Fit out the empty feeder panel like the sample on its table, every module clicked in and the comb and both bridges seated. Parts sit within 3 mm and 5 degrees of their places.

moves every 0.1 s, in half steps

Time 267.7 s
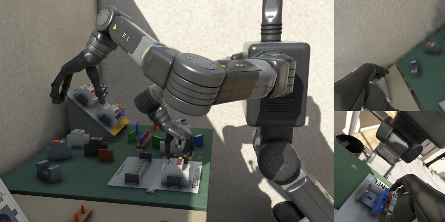C513 R511599510501600501599499487038t514510624i514582626m506545563r490543556l478542551e508545581 L442543464500600500599500484096t515512623i521394624m504394625r487393622l472396602e512522402

R483462505t501499500m500498507r500498506l501498505
R467478505498502501500i501500500m500499507r500499504l500499503
R458490505498504501500m500500505r500499506l501499506e497488493
R459498506m500501504r500499505e496488491
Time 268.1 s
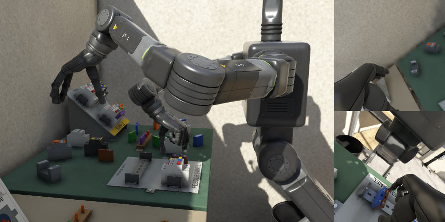C513 R505594510501600500599499485040t515509624i515584626m506543572r490541561l478540555e507542581 L442543464500600500599500484096t515512623i521394624m504394625r487393622l472396602e512522402

R476508506l501499504
R493516503
R501518502r500500501
R503516501
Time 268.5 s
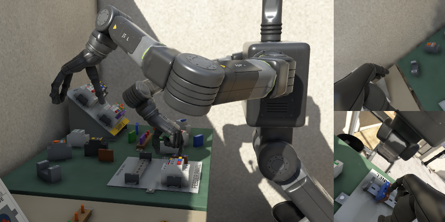C513 R501597511501600500599499485040t515509624i515584626m506544574r490540566l479539559e507542580 L442543464500600500599500484096t515512623i521394624m504394625r487393622l472396602e512522402

R503518501
R503526501
R501532502
R501538502501502506500
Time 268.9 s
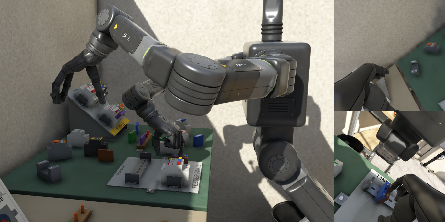C513 R502598511503600500599497485040t515509624i515584625m506544574r490540566l479539559e508543579 L442542464500600500599500484096t515512623i521394624m504394625r487393622l472396602e512522402

R501538502
hold
hold
R501524502t500499500i499502501
